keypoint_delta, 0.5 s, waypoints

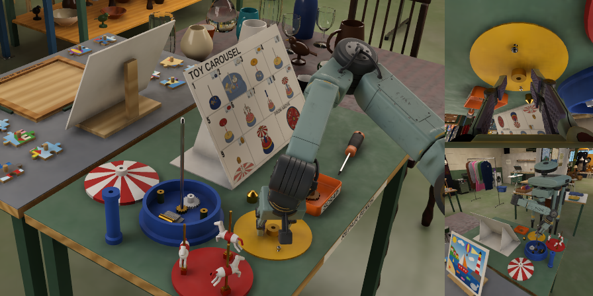R 143 802 1006, -2 85 53, -100 1 -5, 44. Base. Camera 835, 2 52 85, 100 -4 0

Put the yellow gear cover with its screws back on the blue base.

R501501500472501499524500501 B500500500
